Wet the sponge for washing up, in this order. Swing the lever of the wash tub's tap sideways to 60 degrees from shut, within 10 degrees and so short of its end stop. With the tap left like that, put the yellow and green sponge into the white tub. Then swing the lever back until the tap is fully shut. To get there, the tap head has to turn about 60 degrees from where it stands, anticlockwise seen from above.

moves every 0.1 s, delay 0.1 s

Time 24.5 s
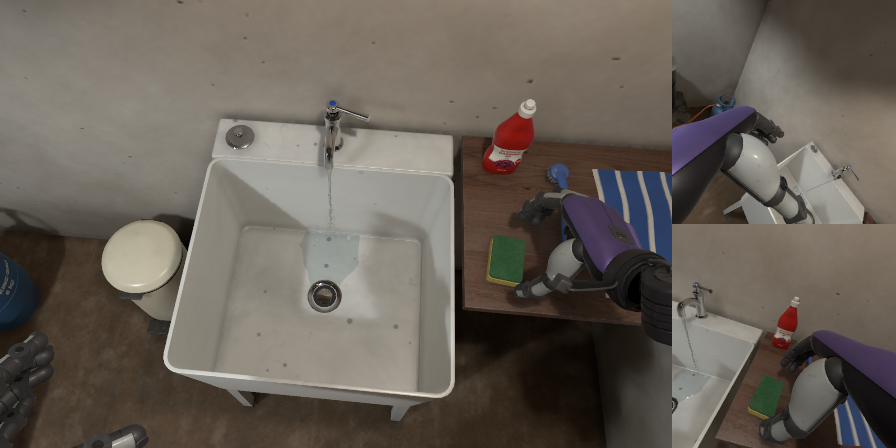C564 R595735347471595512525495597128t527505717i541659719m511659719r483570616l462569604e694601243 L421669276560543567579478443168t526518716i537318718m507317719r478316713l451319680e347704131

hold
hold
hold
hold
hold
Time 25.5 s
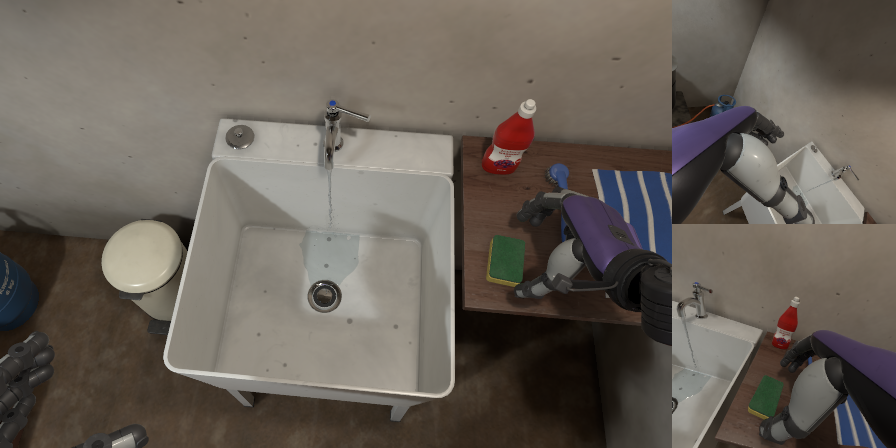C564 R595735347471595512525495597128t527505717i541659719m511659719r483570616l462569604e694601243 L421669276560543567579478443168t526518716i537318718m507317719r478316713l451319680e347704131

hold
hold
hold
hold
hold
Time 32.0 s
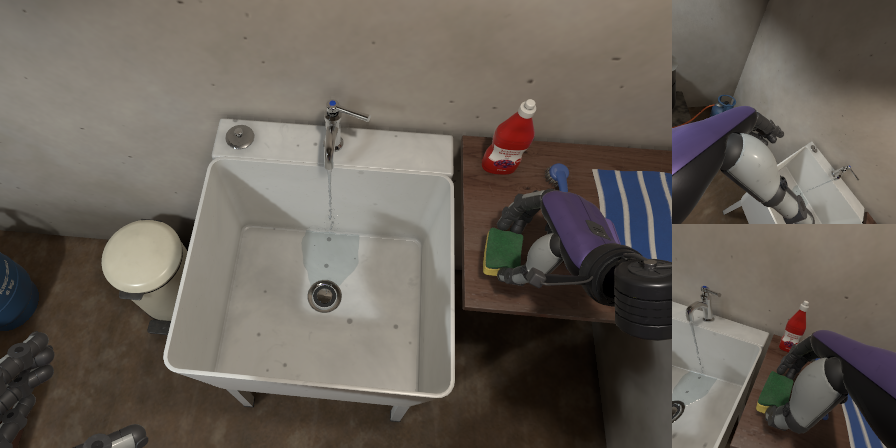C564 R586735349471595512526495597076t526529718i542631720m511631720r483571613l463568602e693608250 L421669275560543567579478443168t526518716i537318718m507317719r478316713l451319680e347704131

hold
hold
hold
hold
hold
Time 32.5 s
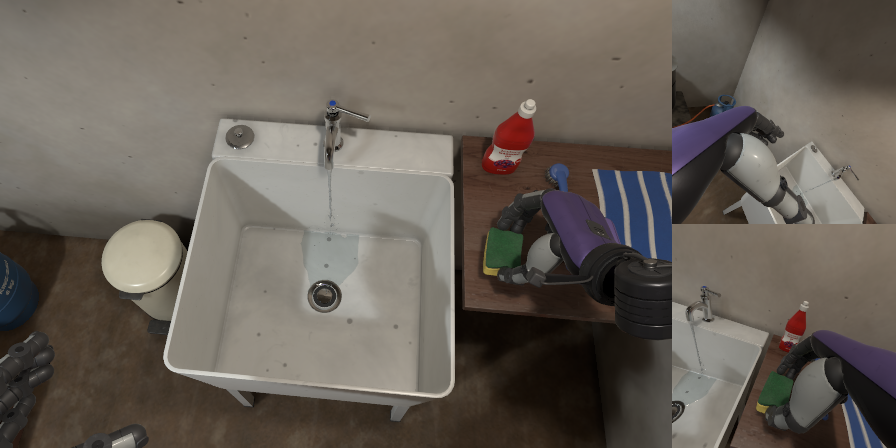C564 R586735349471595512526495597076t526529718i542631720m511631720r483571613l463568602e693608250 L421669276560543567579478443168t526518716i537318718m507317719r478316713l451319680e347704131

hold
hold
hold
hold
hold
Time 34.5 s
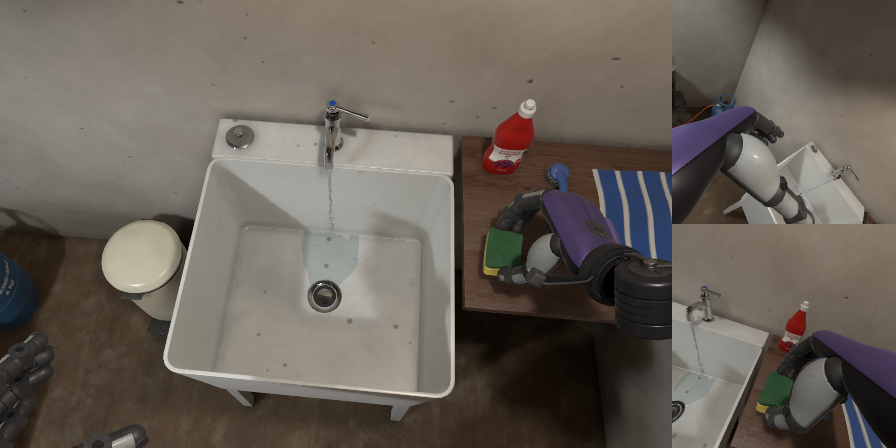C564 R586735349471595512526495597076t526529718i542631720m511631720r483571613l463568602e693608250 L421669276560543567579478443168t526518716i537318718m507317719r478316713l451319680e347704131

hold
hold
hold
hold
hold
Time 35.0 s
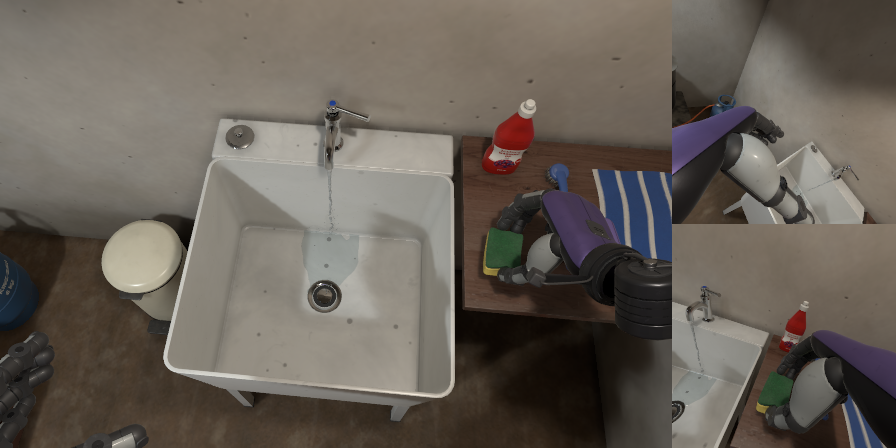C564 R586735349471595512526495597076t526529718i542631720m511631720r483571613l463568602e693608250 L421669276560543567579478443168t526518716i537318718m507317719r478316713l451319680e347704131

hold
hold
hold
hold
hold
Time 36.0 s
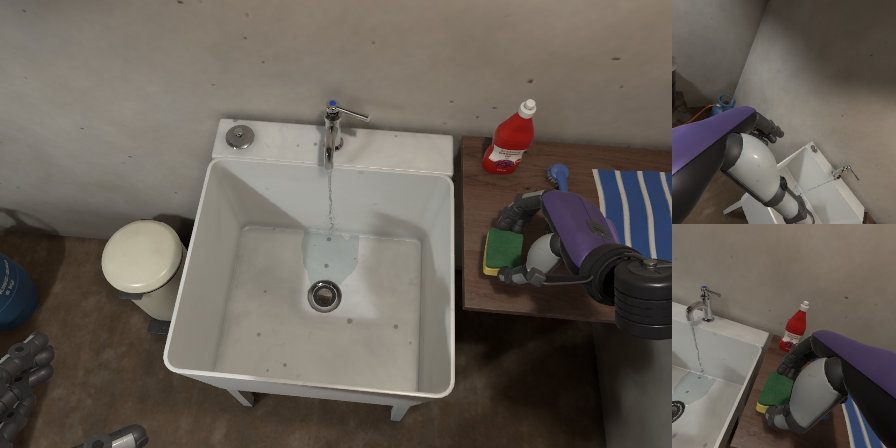C564 R586735349471595512526495597076t526529718i542631720m511631720r483571613l463568602e693608250 L421669276560543567579478443168t526518716i537318718m507317719r478316713l451319680e347704131

hold
hold
hold
hold
hold
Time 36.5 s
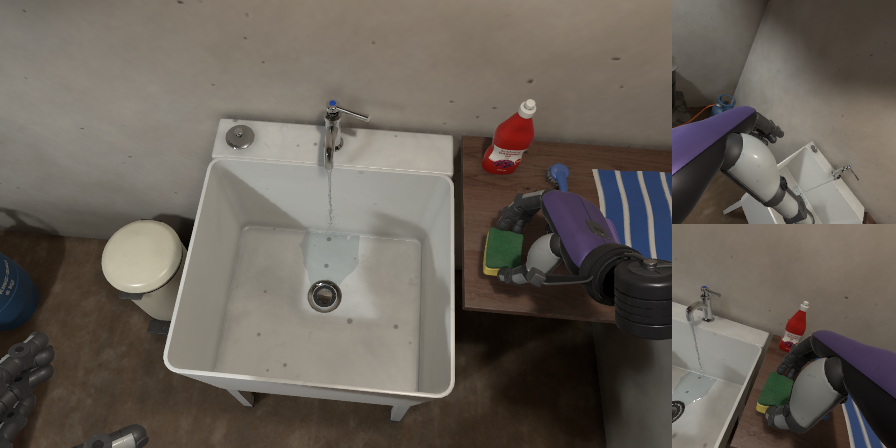C564 R586735349471595512526495597076t526529718i542631720m511631720r483571613l463568602e693608250 L421669276560543567579478443168t526518716i537318718m507317719r478316713l451319680e347704131

hold
hold
hold
hold
hold
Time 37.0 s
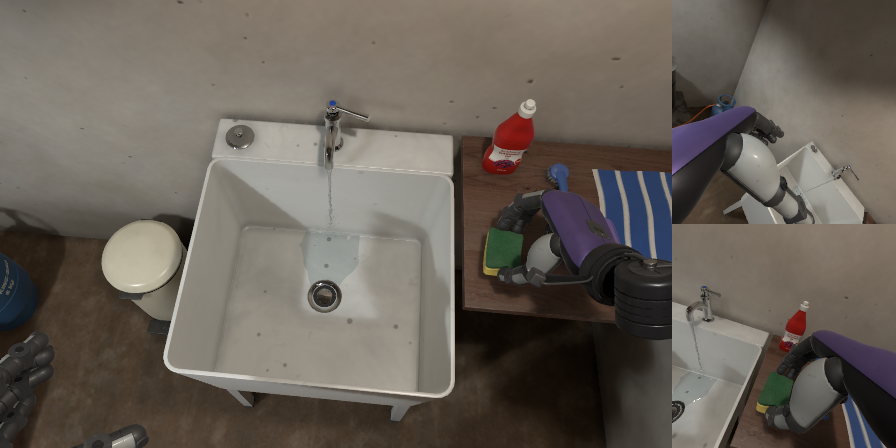C564 R586735349471595512526495597076t526529718i542631720m511631720r483571613l463568602e693608250 L421669276560543567579478443168t526518716i537318718m507317719r478316713l451319680e347704131

R484497501503495503500
R466497502507490506500
R455499503509488507500
R451501504509488508500
R449502504510487507500
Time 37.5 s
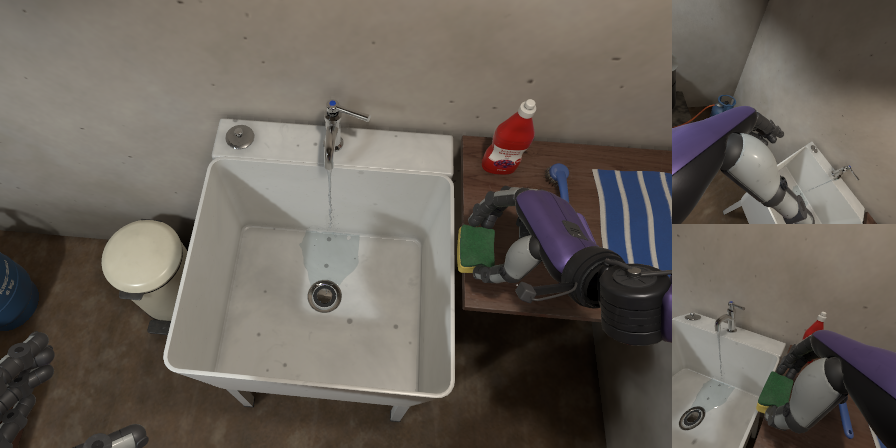C564 R570734351462591516512488599076t526529718i542631720m511631720r483571613l463568602e696616254 L421669276560544567579478443168t526518716i537318718m507317719r478316713l451319680e347704131

R448504504510487507500
R448506504510488507500
R449507504510488507500
R449509504510488506500
R449511504509488505500
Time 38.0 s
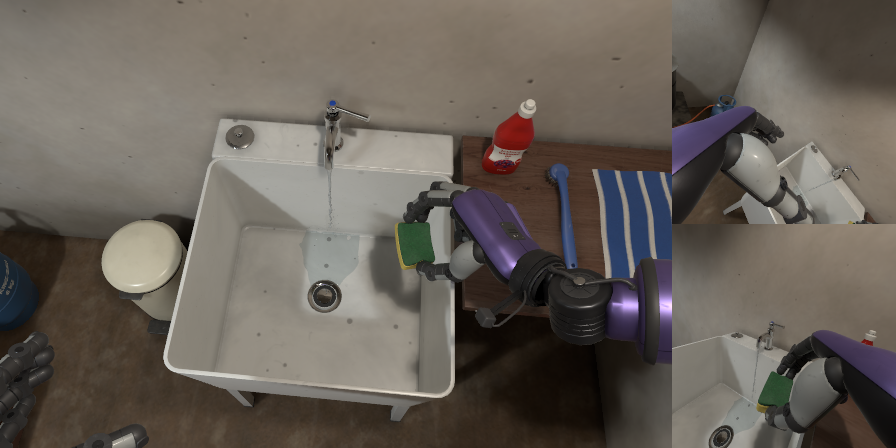C564 R541737355450584520489471595076t526529718i542631720m511631720r483571613l463568602e694641270 L421669276560544567579478443168t526518716i537318718m507317719r478316713l451319680e347704131

R448513504509488504500
R449514506510489503500
R450515506510489502500
R451517506509489501500
R452520506508489499500
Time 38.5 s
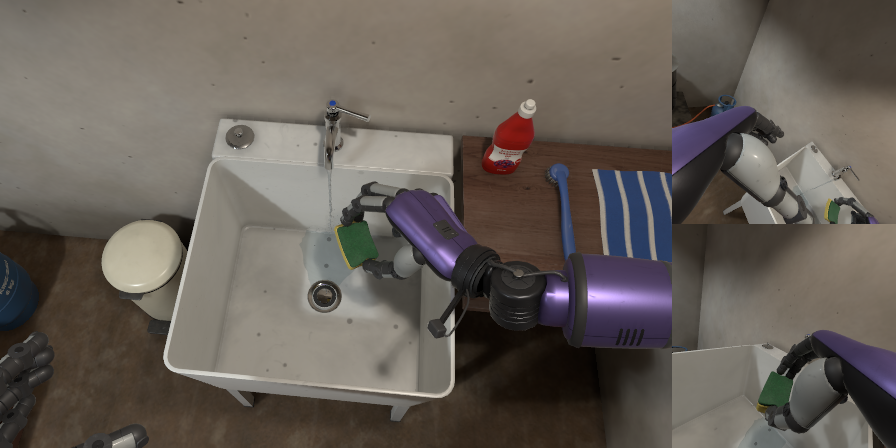C564 R513745359445581520467457584076t526529718i542631720m511631720r483571613l463568602e684673284 L421669275560544567579478443168t526518716i537318718m507317719r478316713l451319680e347704131

R453523507508489498500
R455526508507489496500
R459531509506489493500
R464535510505490491500e451536521
R470539511503491490500e452535517
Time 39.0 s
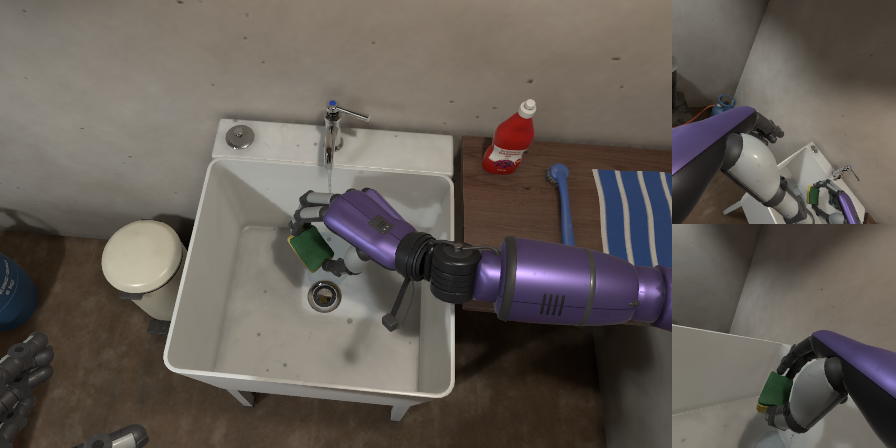C564 R489762364452587515443456569076t526529718i542631720m511631720r483571613l463568602e665695296 L421669276560544567579478443168t526518716i537318718m507317719r478316713l451319680e347704131

R476543510501492490500e453526517
R481545510500493490500
R486548509500494489500
R490549509499494489500
R493550509498495490500
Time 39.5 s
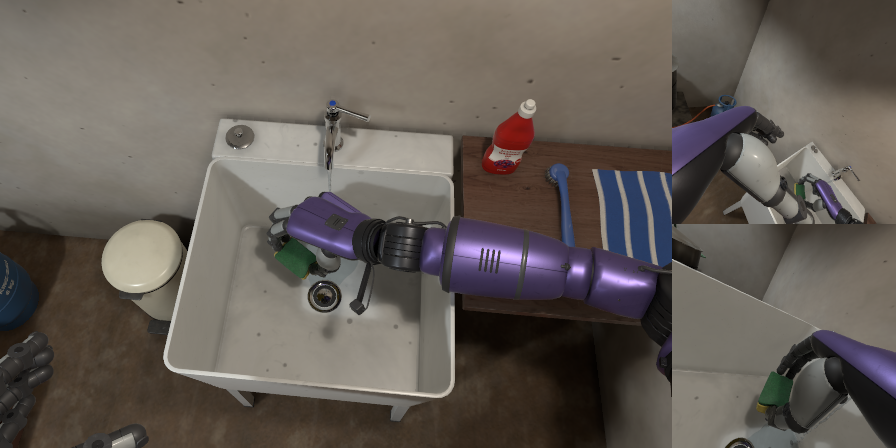C564 R479789369472596506423474558076t526529718i542631720m511631720r483571613l463568602e643702306 L421669276560544567579478443168t526518716i537318718m507317719r478316713l451319680e347704131

R495549509497497491500
R496548508497497491500
R497544507498498492500
R498537505499499494500e460514504
R500529504500499495500
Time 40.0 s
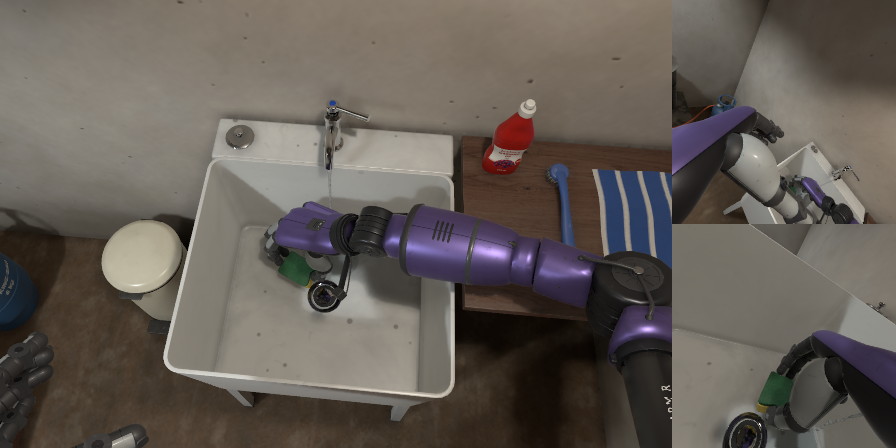C564 R477816373489599494415494552076t526529718i542631720m511631720r483571613l463568602e623706311 L421669276560544567579478443168t526518716i537318718m507317719r478316713l451319680e347704131

R500521504501500496500
R500517501501500497500
R501510500
hold
R502501498501501500500
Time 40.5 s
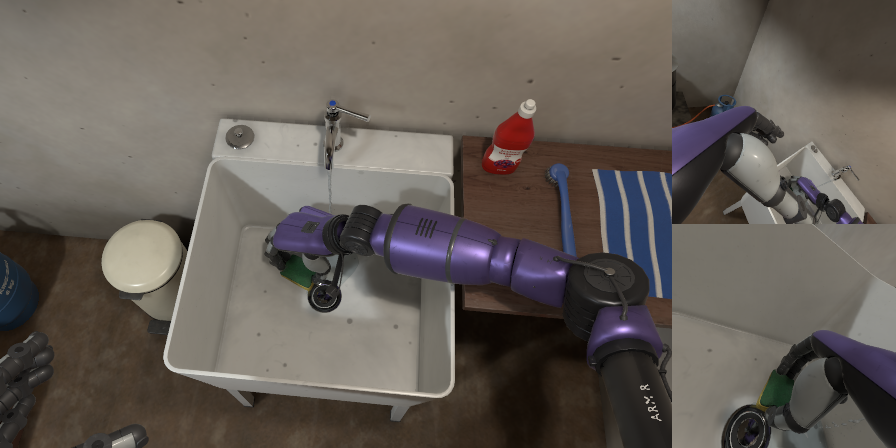C564 R477825375495600493414499551077t526528718i542631720m511631720r483571613l463568602e614709312 L421669276560544567579478443168t526518716i537318718m507317719r478316713l451319680e347704131

hold
R501502498
hold
hold
hold
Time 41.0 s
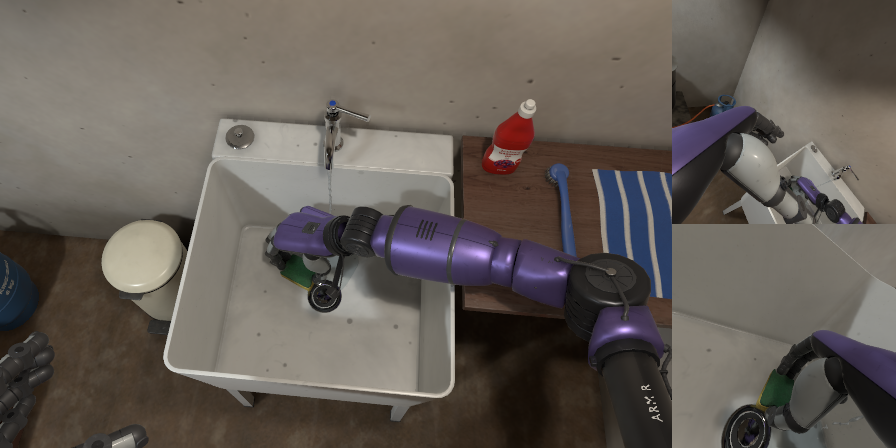C564 R477825375495600493414499551077t526528718i542631720m511631720r483571613l463568602e615709312 L421669275560543567579478443168t526518716i537318718m507317719r478316713l451319680e347704131

hold
hold
hold
hold
hold
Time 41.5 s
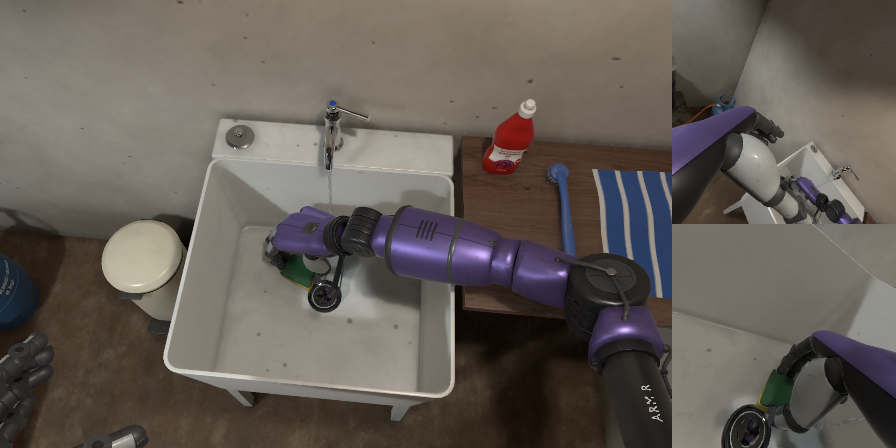C564 R477825375495600493414499551077t526528718i542631720m511631720r483571613l463568602e615709312 L421669275560543567579478443168t526518716i537318718m507317719r478316713l451319680e347704131

Rt500502500m500499500
Rt500498500i500505500m500504500r500500501l500500501
Rt500490500i500514500m500514500r500499502l500500502
Rt500486500i500518500m500518500
Rt501488500i500515500m500514500
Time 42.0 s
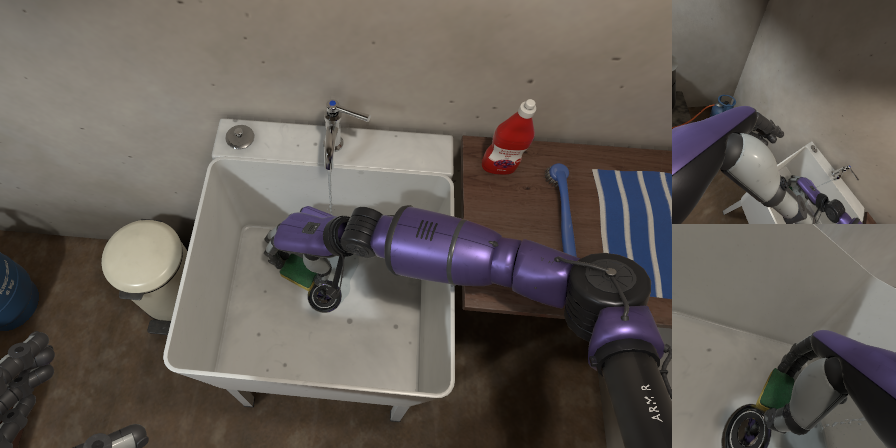C564 R478825375495600493414499551094t526521718i542641720m511642720r483570615l462568604e615709312 L421669275560543567579478443168t526518716i537318718m507317719r478316713l451319680e347704131

Rt501494500i500507500
Rm500501500
hold
hold
hold
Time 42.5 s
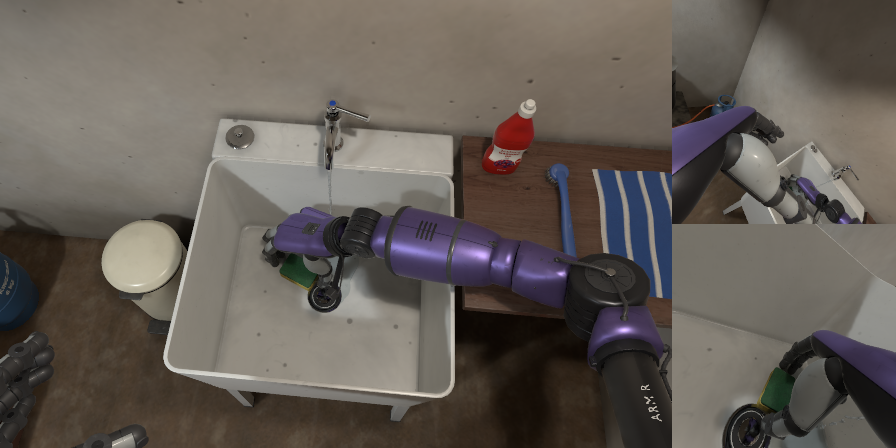C564 R478825375495600493414499551113t527513718i542651720m511651720r483570615l462568604e614709312 L421669276560543567579478443168t526518716i537318718m507317719r478316713l451319680e347704131

hold
R500498499
R500496498
R501488497501501500500
R501479495502502500500
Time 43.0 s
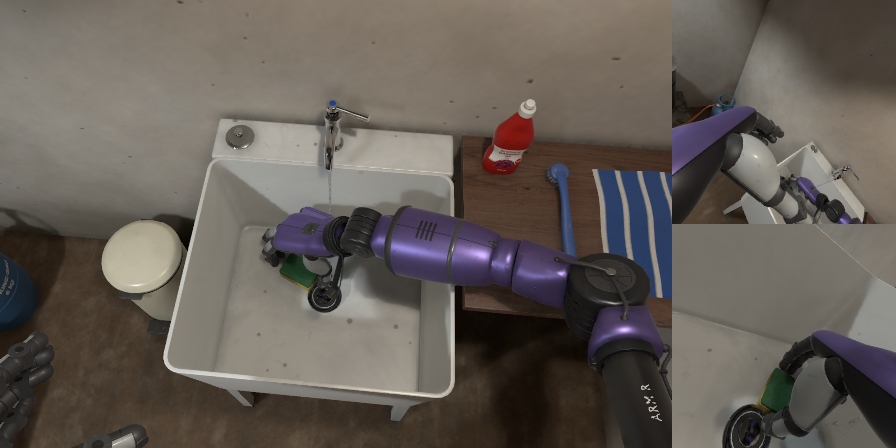C564 R477824374495600493414499552113t527513718i542651720m511651720r483570615l462568604e614709312 L421669276560543567579478443168t526518716i537318718m507317719r478316713l451319680e347704131

R501470493502502501500
R503465491502502500500
R505459489502503500500e506487503
R506454488503504500500e508485503
R507450488503504500500
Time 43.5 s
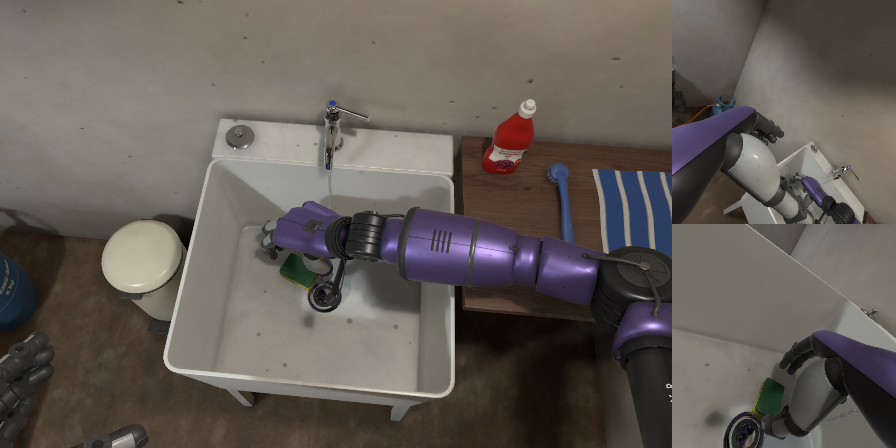C564 R478806371492600501418494557113t527513718i542651720m511651720r483570615l462568604e624703312 L421669276561543567579478443168t526518716i537318718m507317719r478316713l451319680e347704131

R509450488502504499500
R512452489501503499500
R514452491501503499500
R516452492501504500500e507484502
R517452493501504500500e506483502
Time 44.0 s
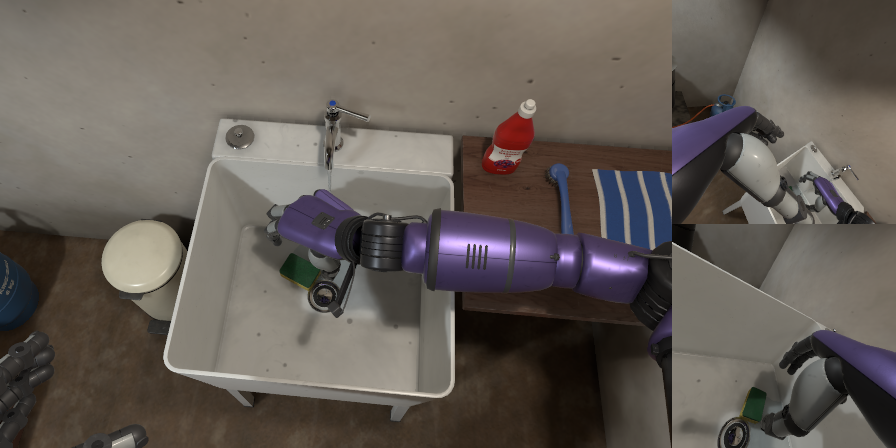C564 R484778367490599510424486564113t527513718i542651720m511651720r483570615l462568604e637695311 L421669276561543567579478443168t526518716i537318718m507317719r478316713l451319680e347705131

R519453494501504499500e507485501
R521454496501505499500e506485501
R523454499502505499500
R524454501501505499500
R526455504501505500500
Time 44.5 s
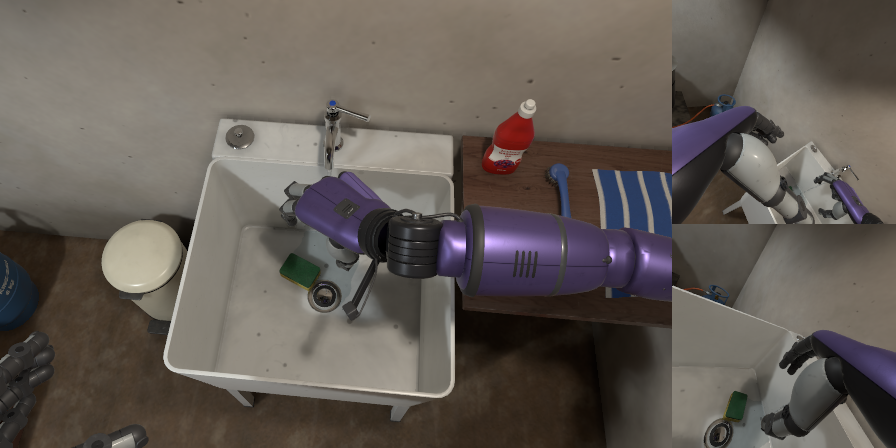C564 R494752365489598517432480571113t527513718i542651720m511651720r483570615l462568604e649685308 L421669276561543567579478443168t526518716i537318718m507317719r478316713l451319680e347705131

R528457507502505500500
R529459510502506500500
R529460514501506500500
R530462518501506500500e507486498
R531465523502507501500
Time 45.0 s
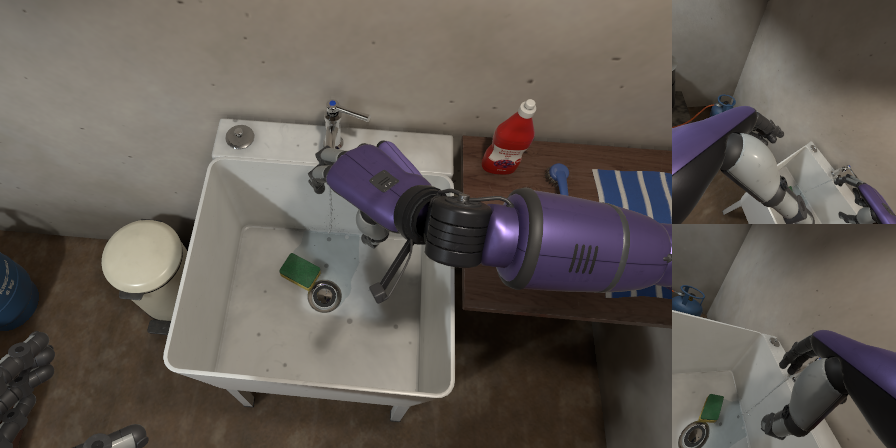C564 R509730371488596524441474577113t527513718i542651720m511651720r483570615l462568604e660676303 L421669275560543567579478443168t526518716i537318718m507317719r478316713l451319680e347705131

R531468528502507501500
R530473531502508501500
R528478537502508502500
R525484541502508502500
R521490545502508502500
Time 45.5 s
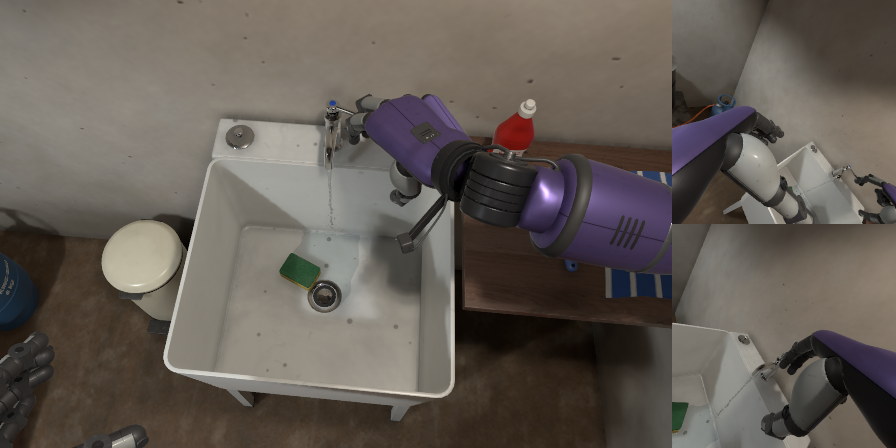C564 R525715388488595528453469583113t527513718i542651720m511651720r483570615l462568604e668670299 L421669275560543567579478443168t526518716i537318718m507317719r478316713l451319680e347705131

R516497545502508502500
R510504542503508502500
R504507534503507502500
R501505518
hold
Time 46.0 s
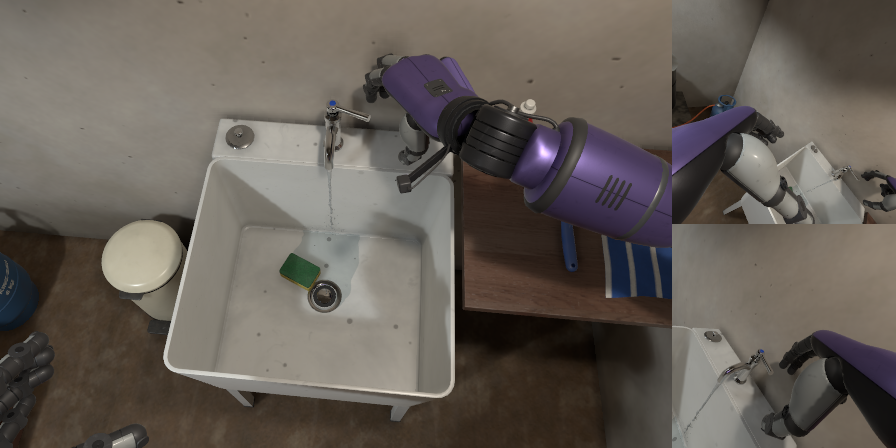C564 R531716410489595529465468588113t527513718i542651720m511651720r483570615l462568604e664672301 L421669276560544567579478443168t526518716i537318718m507317719r478316713l451319680e347704131

hold
hold
hold
hold
R500499499
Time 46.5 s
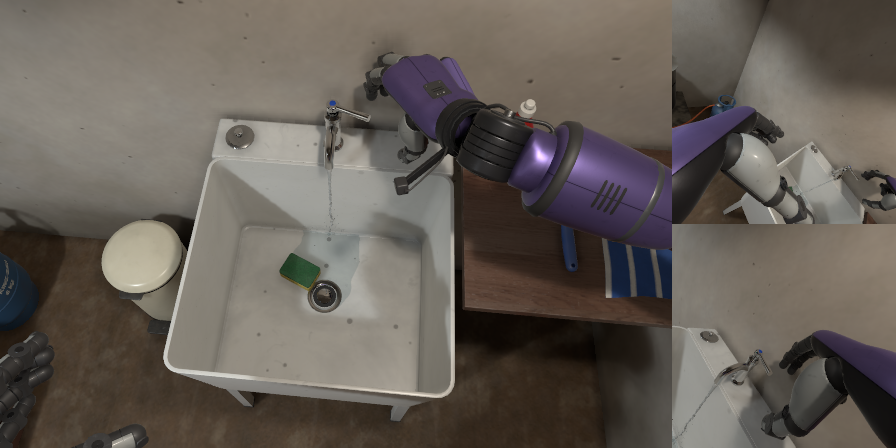C564 R531716411489594532465466588113t527513718i542651720m511651720r483570615l462568604e664672301 L421669276560544567579478443168t526518716i537318718m507317719r478316713l451319680e347704131

R500499500e487501508
R500500500
hold
hold
hold
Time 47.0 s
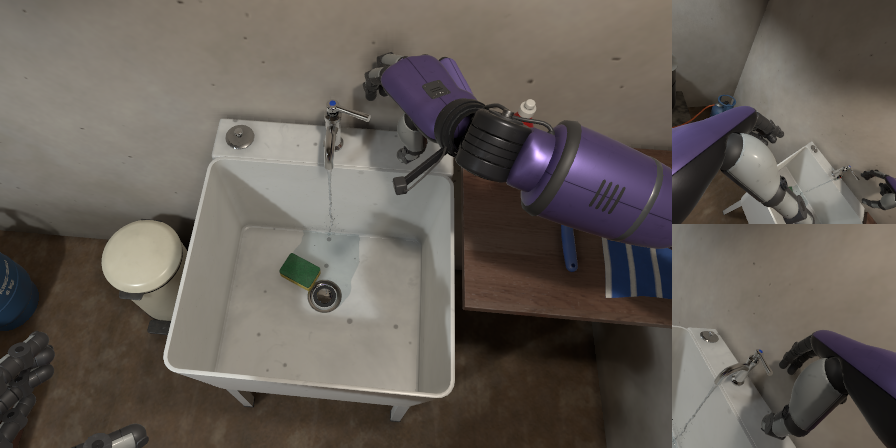C564 R531716411489594532465466587113t527513718i542651720m511651720r483570615l462568604e663672301 L421669276560543567579478443168t526518716i537318718m507317719r478316713l451319680e347704131

hold
hold
hold
hold
hold
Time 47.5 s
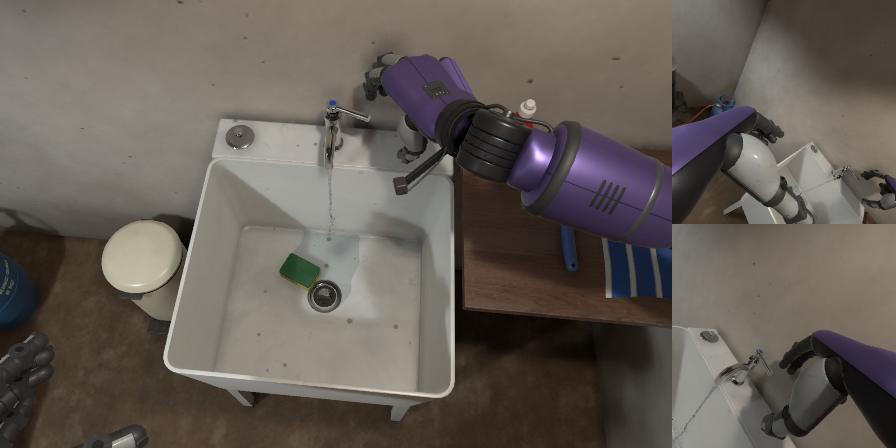C564 R531716411489594532465466587113t527513718i542651720m511651720r483570615l462568604e664672301 L421669276560543567579478443168t526518716i537318718m507317719r478316713l451319680e347704131

hold
hold
hold
hold
hold
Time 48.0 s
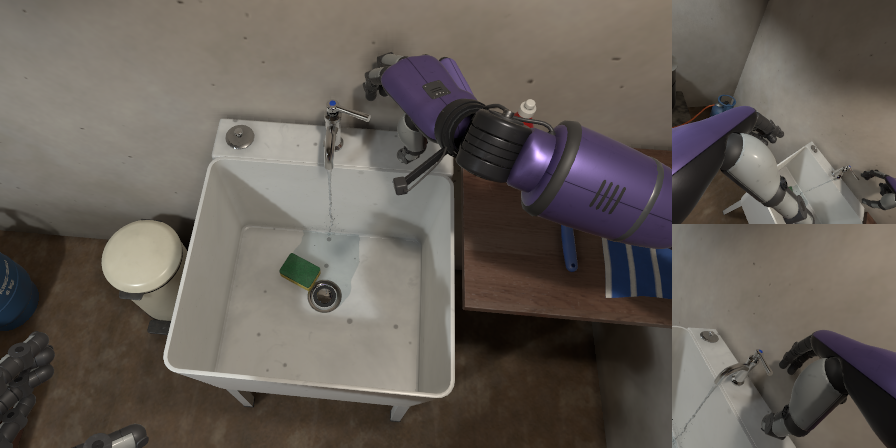C564 R531716411489594532465466587113t527513718i542651720m511651720r483570615l462568604e664672301 L421669276560543567579478443168t526518716i537318718m507317719r478316713l451319680e347704131

hold
hold
hold
hold
hold
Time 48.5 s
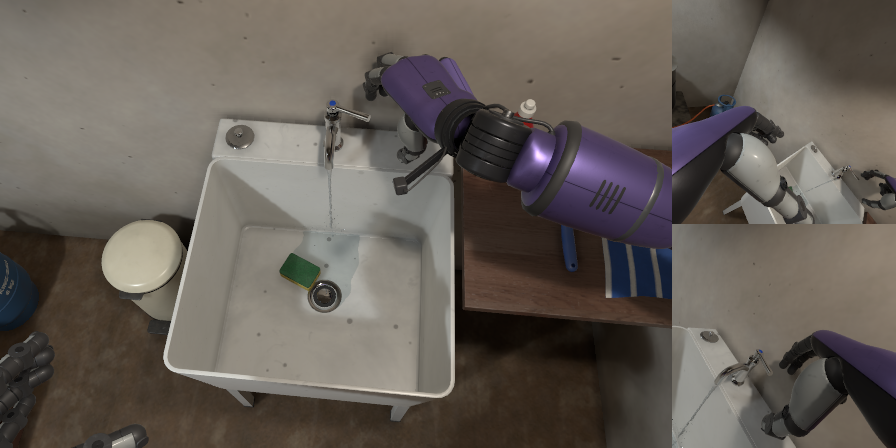C564 R531716411489594532465466587113t527513718i542651720m511651720r483570615l462568604e664672301 L421669276560543567579478443168t526518716i537318718m507317719r478316713l451319680e347704131

hold
hold
hold
hold
hold
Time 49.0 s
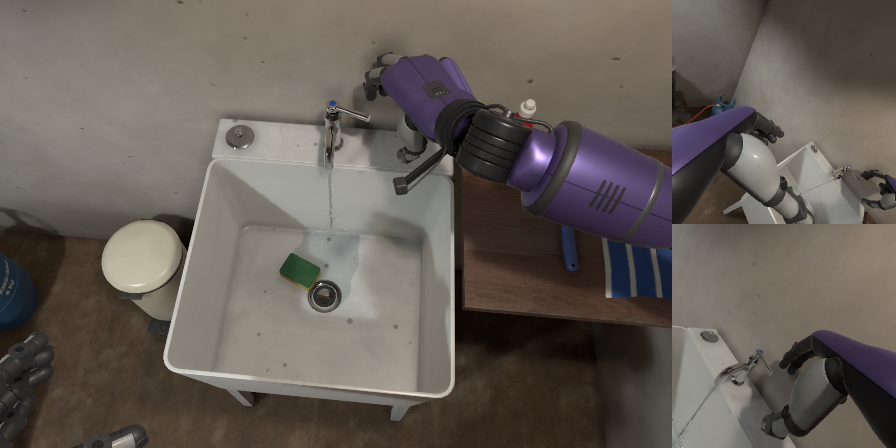C564 R531716411489594532465466587113t527513718i542651720m511651720r483570615l462568604e664672301 L421669276560543567579478443168t526518716i537318718m507317719r478316713l451319680e347704131

hold
hold
hold
hold
hold
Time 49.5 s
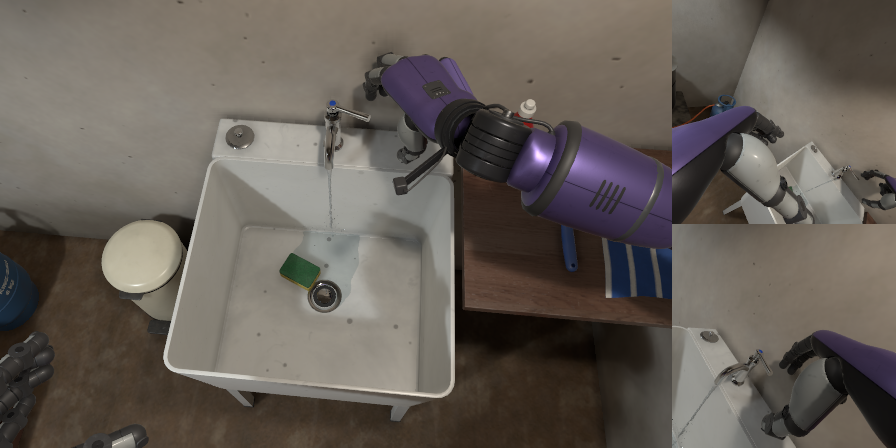C564 R531716411489594532465466587113t527513718i542651720m511651720r483570615l462568604e664672301 L421669276560543567579478443168t526518716i537318718m507317719r478316713l451319680e347704131

R500506499
R499514499
R497518497
R496515495
R494510491
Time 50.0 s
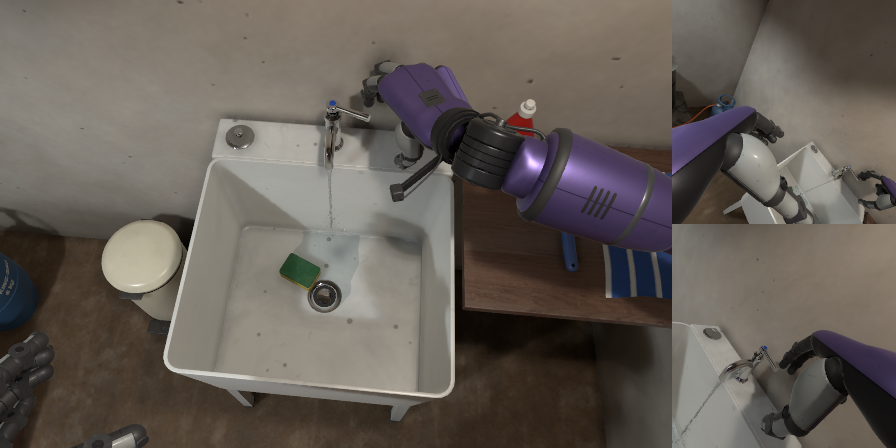C564 R530722410489594532465466588113t527513718i542651720m511651720r483570615l462568604e663673302 L421669276560544567579478443168t526518716i537318718m507317719r478316713l451319680e347704131

R493505487501501500500
R493502484500502500500
R493500483500502500500
R491499483499502500500i500497500
R489498482499501500500
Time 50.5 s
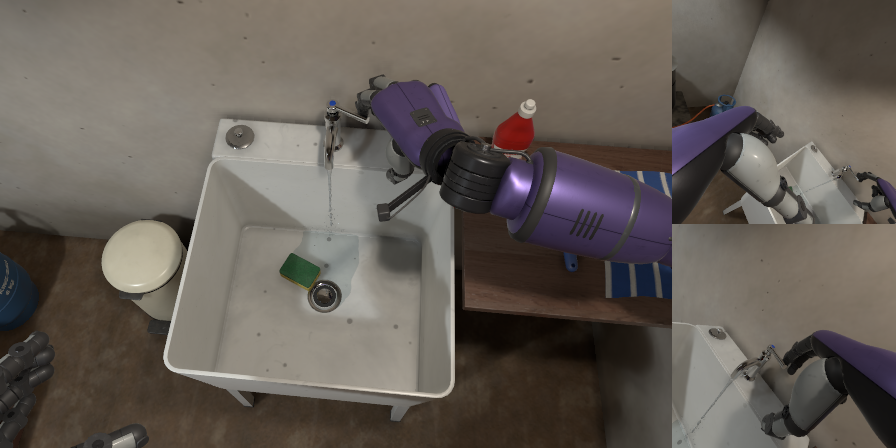C564 R526725404489594533469465588114t527513718i541655720m511651720r483570615l462568604e662675302 L421669276560544567579478443168t526518716i537318718m507317719r478316713l451319680e347704131

R487498483499501499500i501494500
R486499484499501499500
R484499486499500499500i502493500
R483499487500500499500
R482499489500501499500i502494500
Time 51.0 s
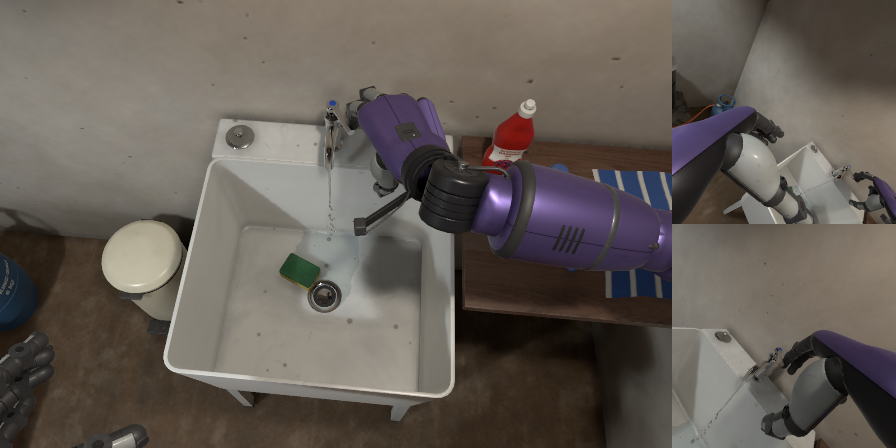C564 R519725397490594533474465590113t527513718i540652719m511651720r483570615l462568604e657677305 L421669276560544567579478443168t526518716i537318718m507317719r478316713l451319680e347704131

R482499491i502495500e472507513
R483498493499500500500e473504512
R486498495i503498500
R491499496
R496499497500498499500i503501500
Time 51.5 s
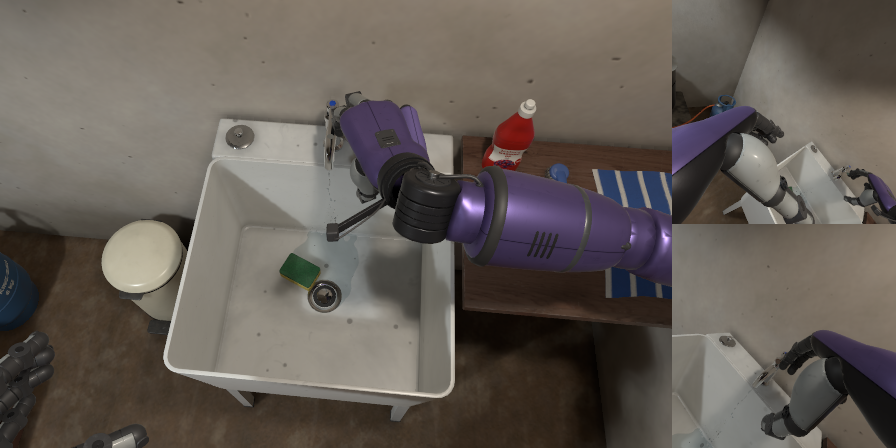C564 R512725394491594533478466591111t527512718i541647719m511651720r483570615l462568604e649679309 L421669276560544567579478443168t526518716i537318718m507317719r478316713l451319680e347704131

hold
Ri502502500
Ri502503500
R499498498
R505495496i502504500
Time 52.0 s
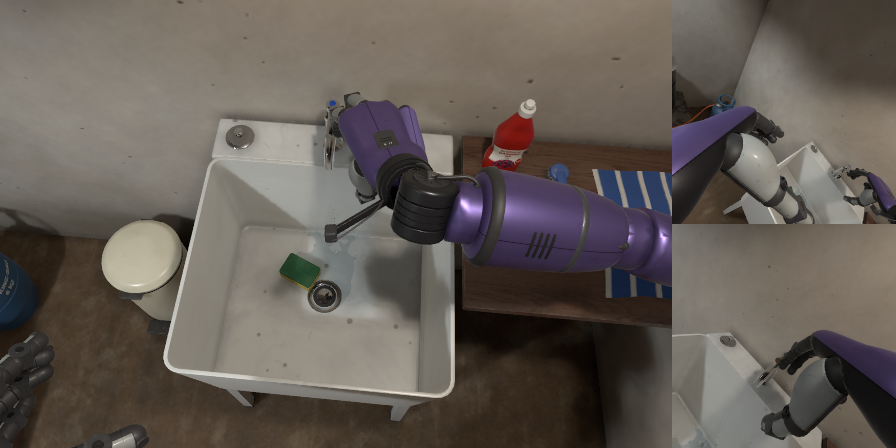C564 R512725394491594533477466591111t527513718i542648719m511651720r483570615l462568604e648679309 L421669276560543567579478443168t526518716i537318718m507317719r478316713l451319680e347704131

R511490493
R516483487i500503500
R516479481i498500500
R513475474
R510471468
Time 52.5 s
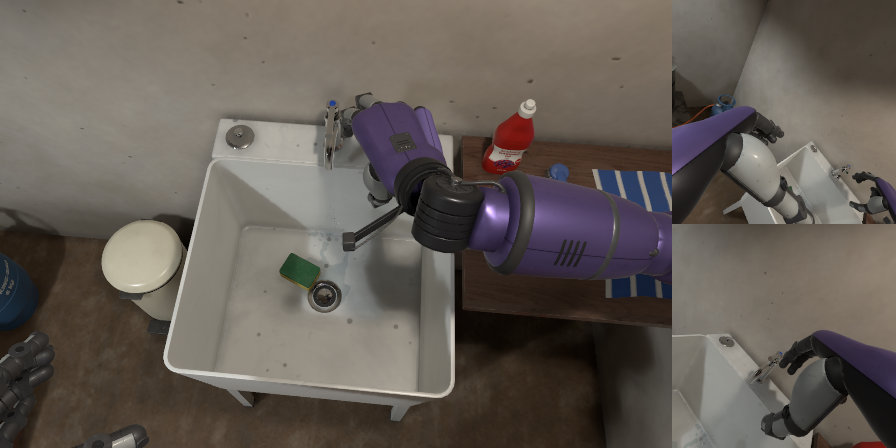C564 R518717388490594534476465591113t527513718i542652719m511651720r483570615l462568604e655676306 L422669276560543567579478443168t526518716i537318718m507317719r478316713l451319680e347704131

R507470464
R504471461
R501475462e484494509
R499479465
R499487478
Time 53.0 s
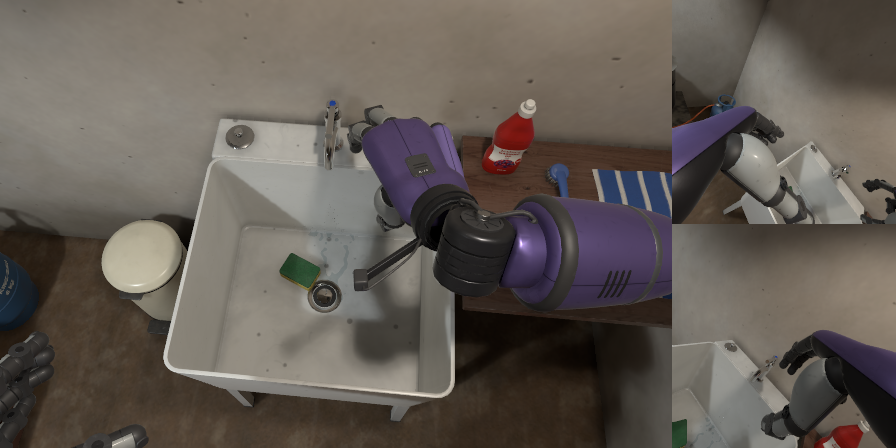C564 R519703368489593535477464590113t527513718i542651719m511651720r483570615l462568604e658671305 L421669276560543567579478443168t526518716i537318718m507317719r478316713l451319680e347704131

hold
hold
hold
hold
hold
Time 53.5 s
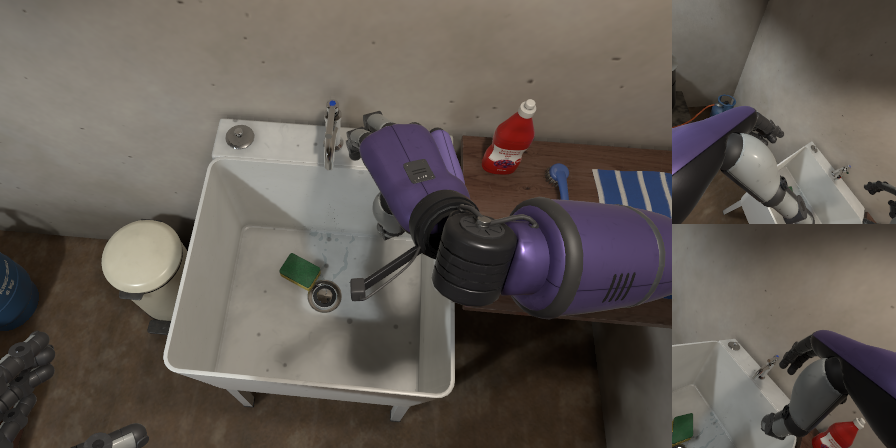C564 R519701364491594533476466591113t527513718i542651719m511651720r483570615l462568604e656670306 L421669276560543567579478443168t526518716i537318718m507317719r478316713l451319680e347704131

R501498499
R501497498
hold
R501497498
hold
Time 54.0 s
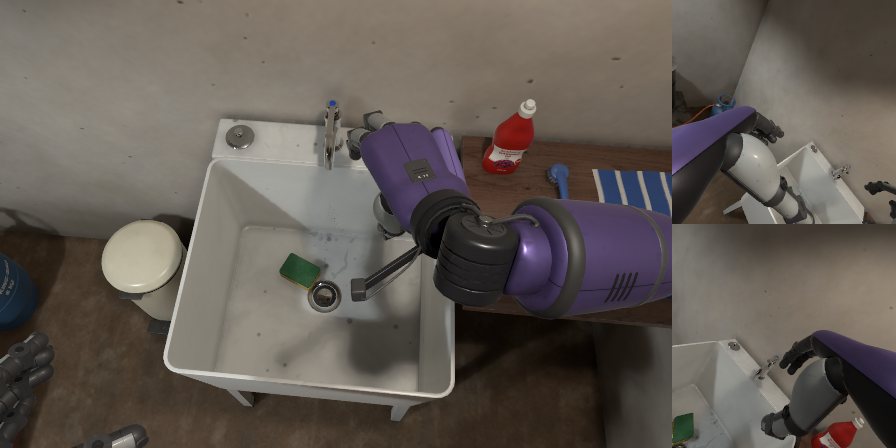C564 R519700364491594533476466591113t527513718i542651719m511651720r483570615l462568604e656670306 L421669275560543567579478443168t526518716i537318718m507317719r478316713l451319680e347704131

hold
hold
hold
hold
hold
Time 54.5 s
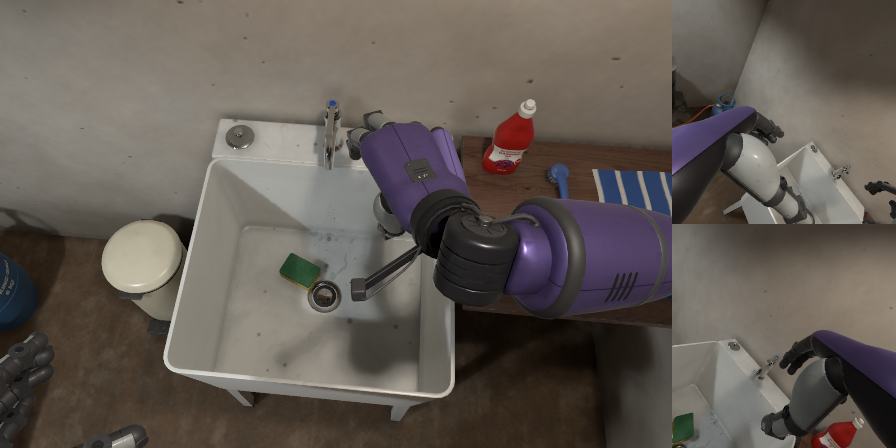C564 R519700364491594533476466591113t527513718i542651719m511651720r483570615l462568604e656670306 L421669276560543567579478443168t526518716i537318718m507317719r478316713l451319680e347704131

hold
hold
hold
hold
hold
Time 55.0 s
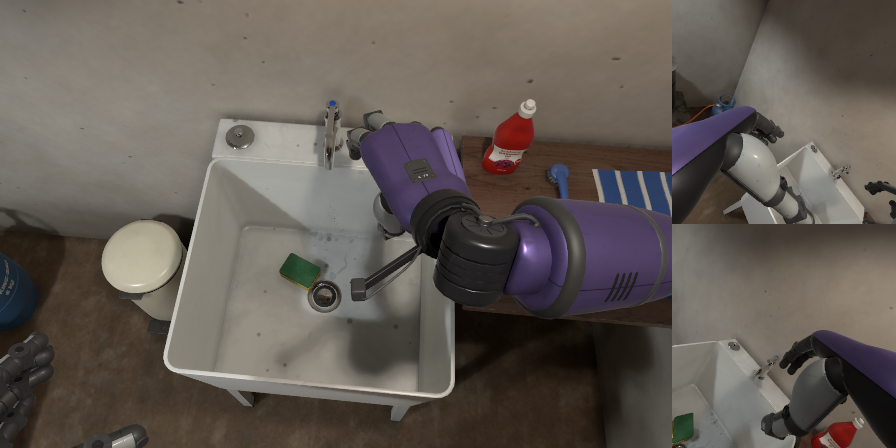C564 R519700364491594533476466591113t527513718i542651719m511651720r483570615l462568604e656670306 L421669276560543567579478443168t526518716i537318718m507317719r478316713l451319680e347704131

hold
hold
hold
hold
hold
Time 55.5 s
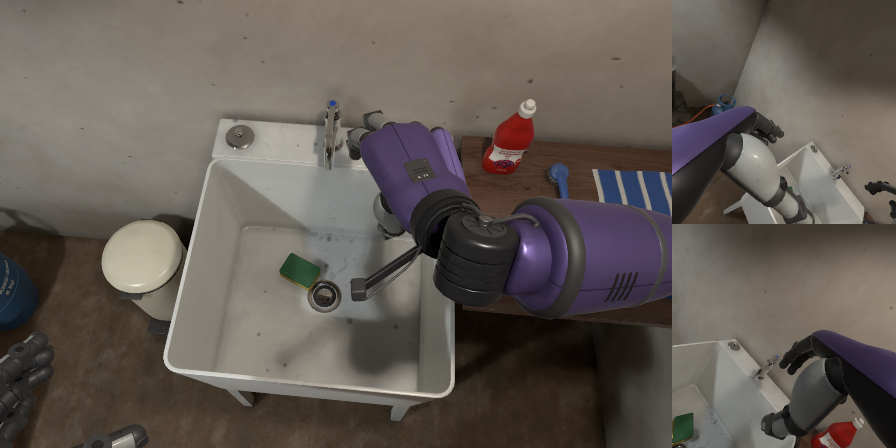C564 R519700364491594533476466591113t527513718i542651719m511651720r483570615l462568604e656670306 L421669276560543567579478443168t526518716i537318718m507317719r478316713l451319680e347704131

done
